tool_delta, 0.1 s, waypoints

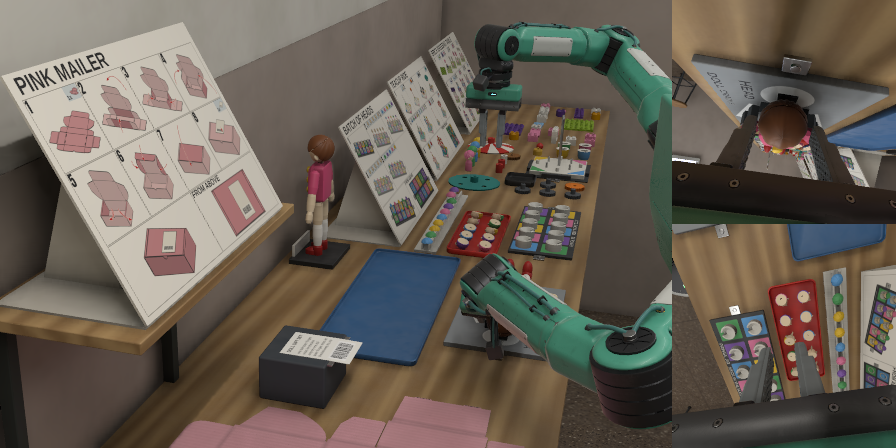R 338 519 1948, 1 100 1, -95 1 30, 23. L 296 714 1481, 25 64 73, -95 0 32, 55. Base. Camera 773, 0 34 94, 100 -1 0

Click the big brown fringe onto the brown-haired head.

R499500501 L499500493499501500500 B500500500
